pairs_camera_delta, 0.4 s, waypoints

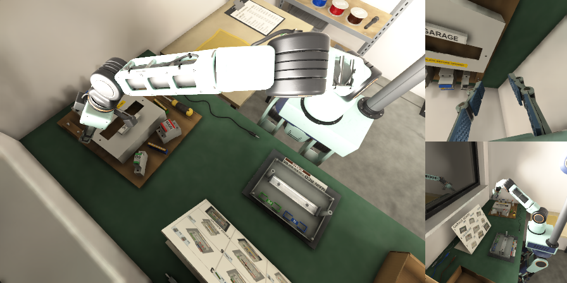R -381 -39 621, -63 32 71, 0 91 -42, 56. Base. Camera 755, 6 -42 -91

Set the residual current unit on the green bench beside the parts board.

position x=-43 y=-121 z=+100 rotation rx=+1.6 ry=-0.9 rz=+26.8 | base forward=+0 left=+0 turn_left=+0.0
